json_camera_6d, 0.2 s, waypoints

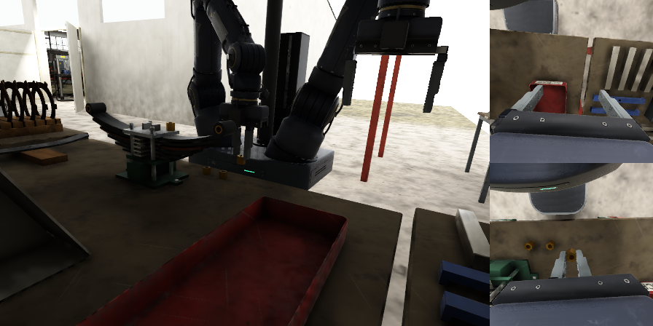R -8 -23 730, -6 96 28, 89 18 -43, 18. L 230 -101 479, -5 96 28, 85 19 -49, 110. Base. Camera 258, 5 -96 -28
{"right": {"position": [-0.008, -0.023, 0.730], "rotation": [0.461, -0.228, 0.858, 0.886, 0.178, -0.429], "gripper": 0.018}, "left": {"position": [0.230, -0.101, 0.479], "rotation": [0.526, -0.212, 0.824, 0.849, 0.189, -0.493], "gripper": 0.110}, "base": [0.000, 0.000, 0.000]}

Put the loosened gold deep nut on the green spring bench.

{"right": {"position": [-0.008, 0.008, 0.739], "rotation": [0.513, -0.215, 0.831, 0.857, 0.186, -0.481], "gripper": 0.012}, "left": {"position": [0.230, -0.101, 0.480], "rotation": [0.526, -0.211, 0.824, 0.849, 0.188, -0.493], "gripper": 0.110}, "base": [0.000, 0.000, 0.000]}
